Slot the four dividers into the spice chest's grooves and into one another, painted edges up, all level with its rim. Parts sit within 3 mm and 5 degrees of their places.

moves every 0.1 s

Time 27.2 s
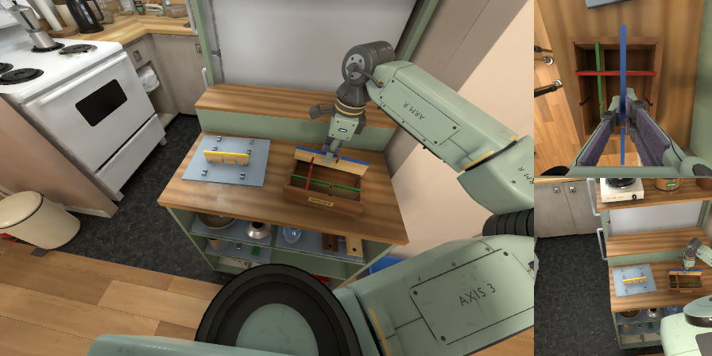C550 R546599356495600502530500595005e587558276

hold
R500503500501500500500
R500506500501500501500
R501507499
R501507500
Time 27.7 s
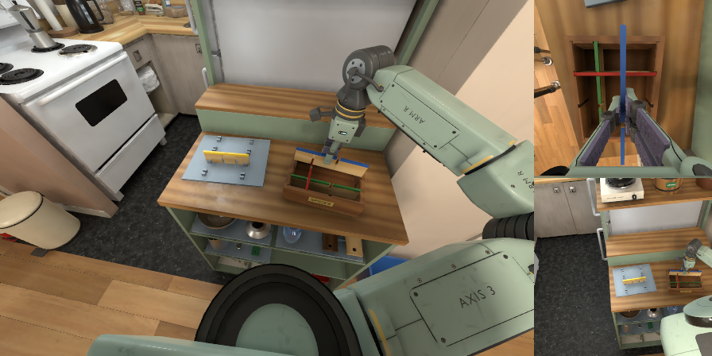C550 R546601356494600503530499595005e588560275

R500507500
R500506500
R501504500
R502503500500500499500
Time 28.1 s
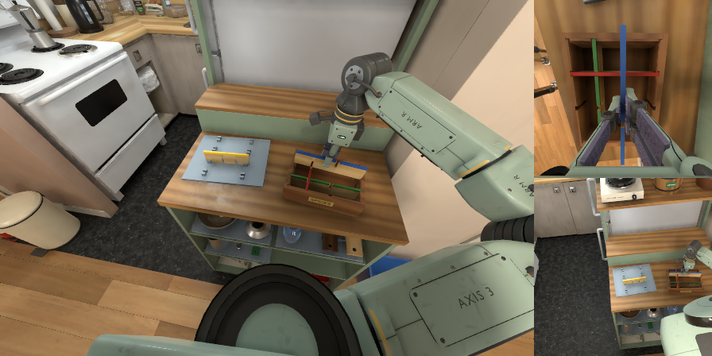C550 R546603356494600503530499595005e588561275

R501504500500500498500
R500506500499499497500
R499507500499499496500
R499508501
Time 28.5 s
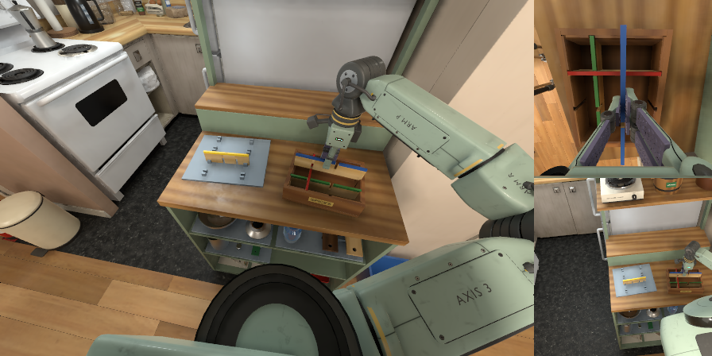C550 R546606356498600501529499596005e588560276

R499510501500500498500
R499511500
R499512500
R500513500
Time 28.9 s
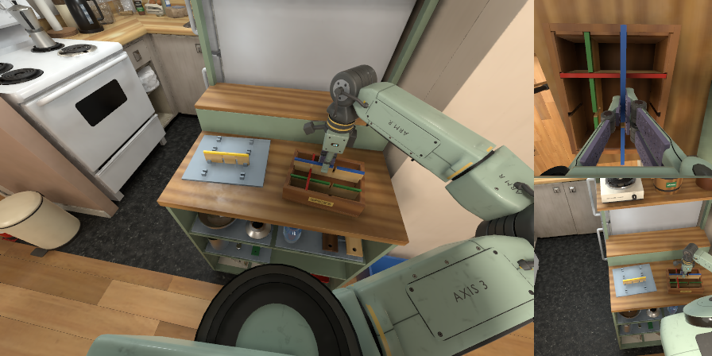C550 R545610356500600501529499596005e588562277

R500513500
R500512500
R500509500
R500507500
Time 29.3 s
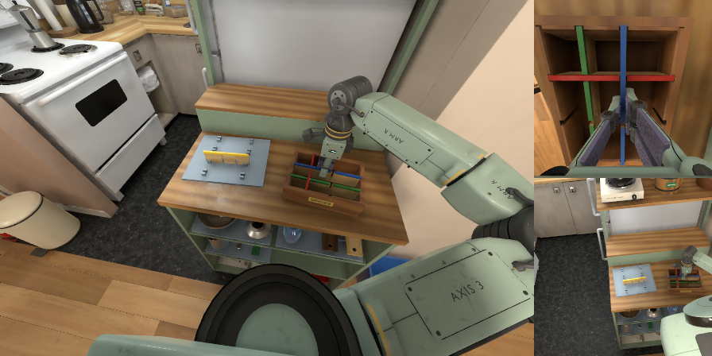C550 R545615356500600501529499596005e588564276

R500504500
hold
hold
R500501500500500500512
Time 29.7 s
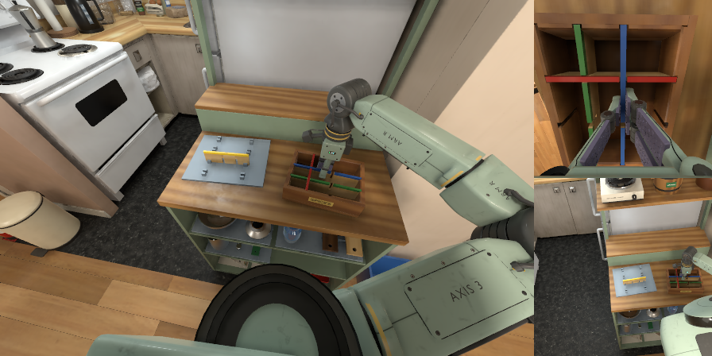C550 R545616356500600501529499596005e589565276

hold
hold
hold
hold
hold
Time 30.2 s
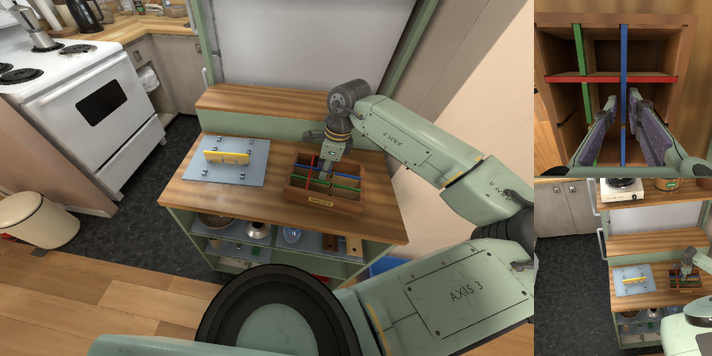C550 R545617356500600501529499596018e589565276

R500497500
R500492500
R500482500
R500471500
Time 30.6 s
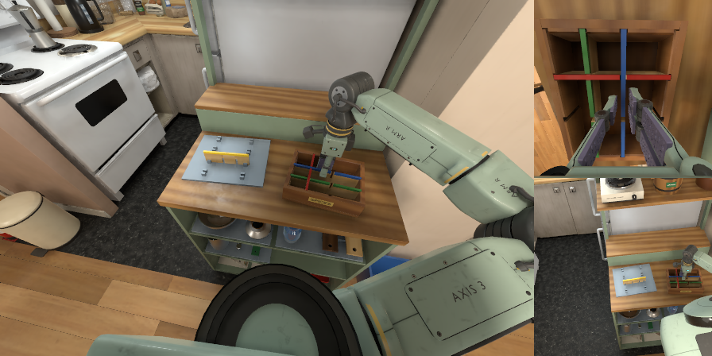C550 R545611356500600502529499596018e588563276

R496468501
R490474503
R478485506499499500500
R463494509499498500500
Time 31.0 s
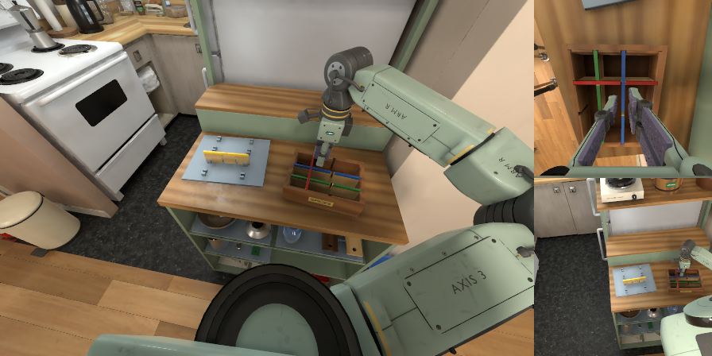C550 R539602358500600501529499596018e586557280

R451499512500497500500
R443500514500496500500
R440500514500496500500
R438500515500497500500
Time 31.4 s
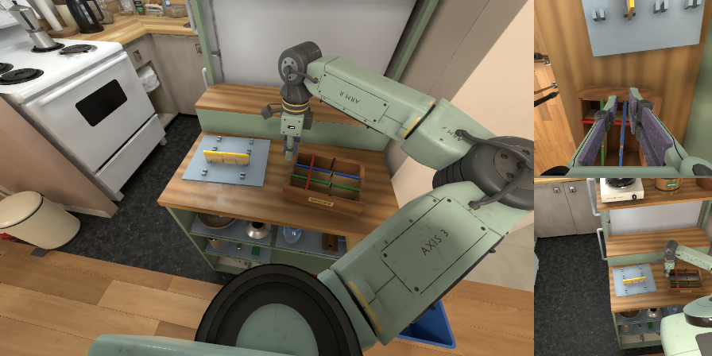C550 R515602364500600501523499597018e578554296

R439500515500497500500
R440500515500497501500
R439500514500496501500
R441500514500496500500
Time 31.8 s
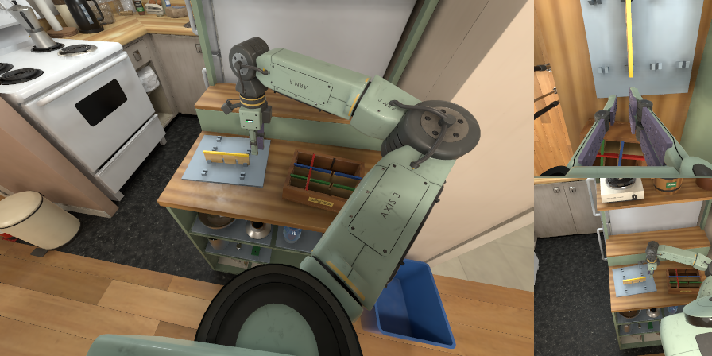C550 R489602370500600500518500598018e562551314

R440500515500497500500
R440500515501497501500
R442501514501497501500
R449502512501497500500
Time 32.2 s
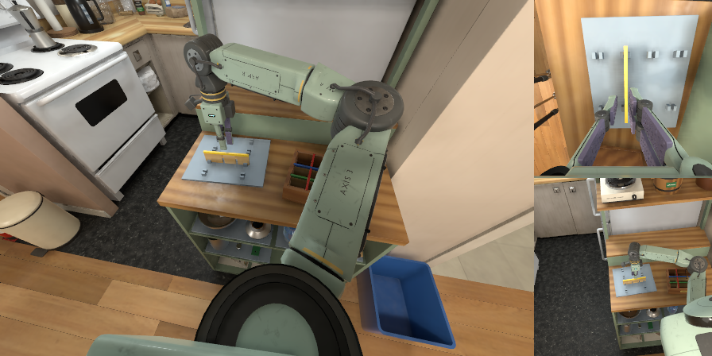C550 R464602376500600499514501599018e543550328

R459504510500498500500
R474507507
R488508504501499501500
R496505502
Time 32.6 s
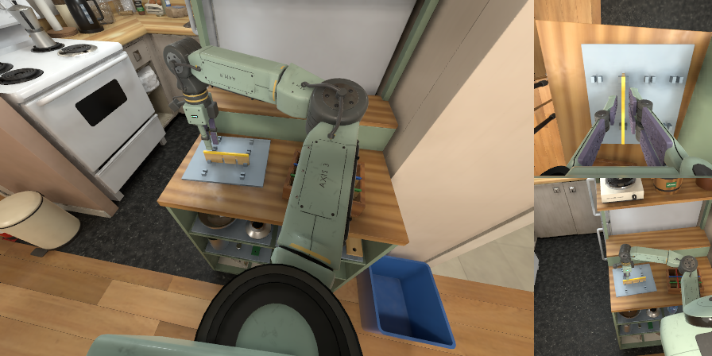C550 R454605379500600499512500599018e531552333

R500503501
hold
hold
hold
R500505499
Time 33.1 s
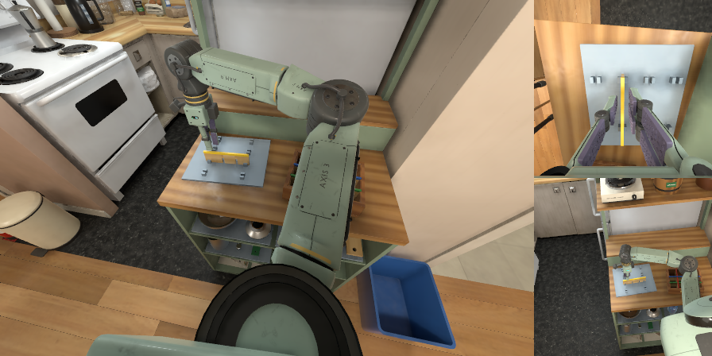C550 R454605379500600500512500599018e532552333

R500512499
R501517499
R501519500
R500517500
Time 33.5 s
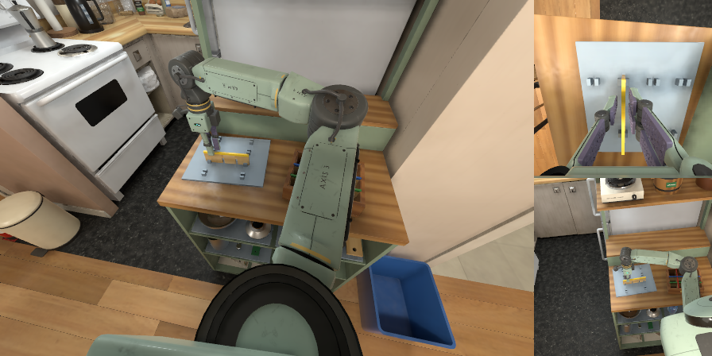C550 R454612378500600500512500599018e533555334

R500515500
R500512500
R500507500500500500482
R500503500
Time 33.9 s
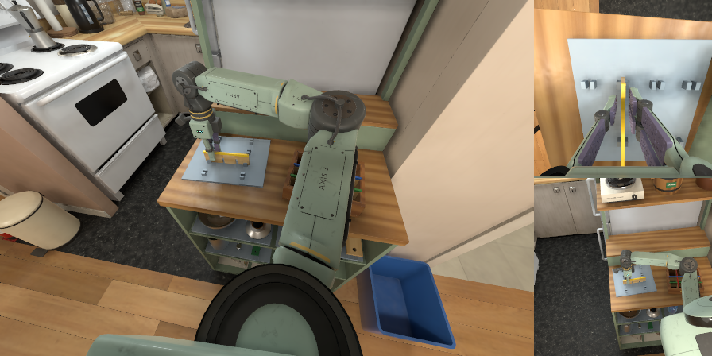C550 R454617378500600500512500599018e533557334

hold
hold
hold
hold
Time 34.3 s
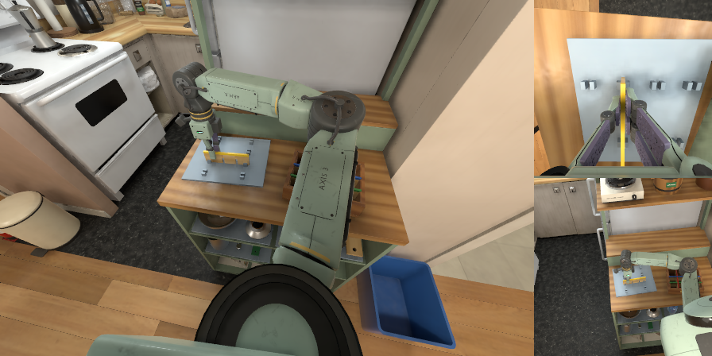C550 R454617378500600500512500599006e533557334

hold
hold
R500499500
R499495500
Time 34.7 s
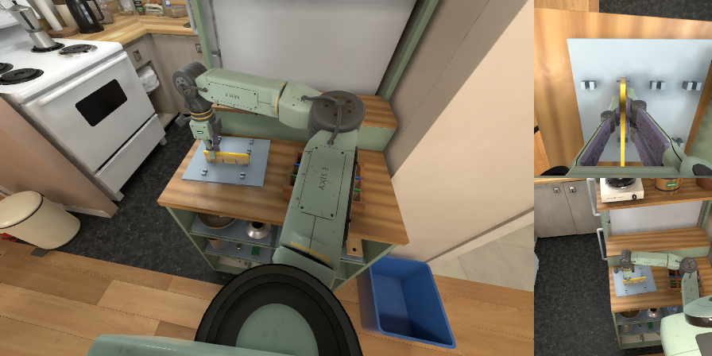C550 R454617378500600500512500599005e533557334

R499489500
R500477500
R501465500
R502459499500501500500
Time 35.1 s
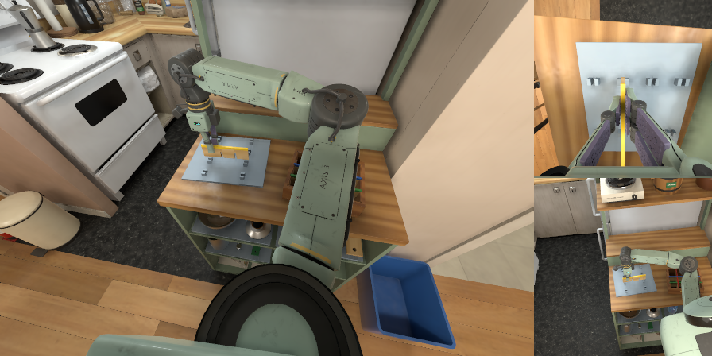C550 R454608378500600500512500599005e532553333

R504461499500502500500
R514474498500507500500
R526486496499514500500
R542495493500521501500
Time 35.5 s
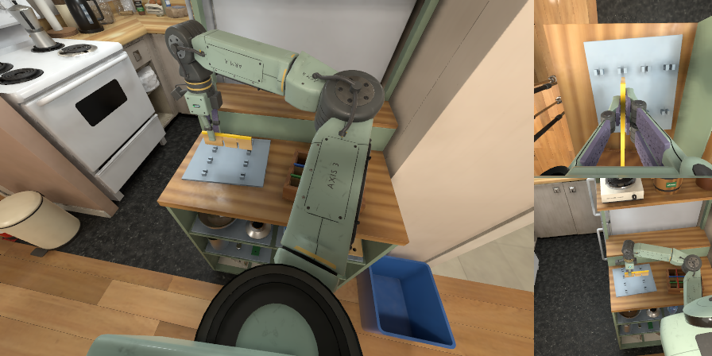C550 R460596377500600500523500597005e536547330

R554499491500527501500
R561500490500530501500
R562500489500531501500
R562500489500531501500
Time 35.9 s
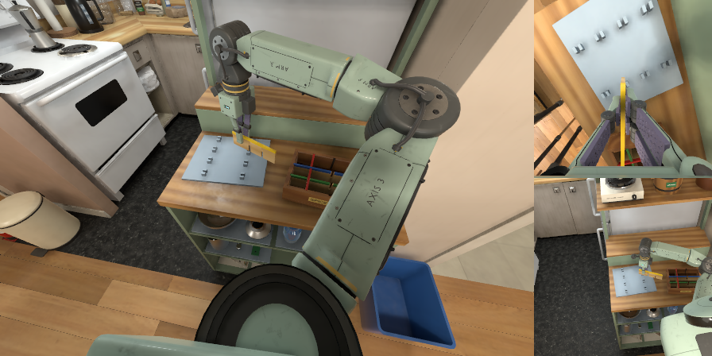C550 R485595373498600502561500579005e556544316

R562500489500531501500
R564500489501532500500e538505460
R562500490501531500500e534515465
R563500490501532500500e531512462
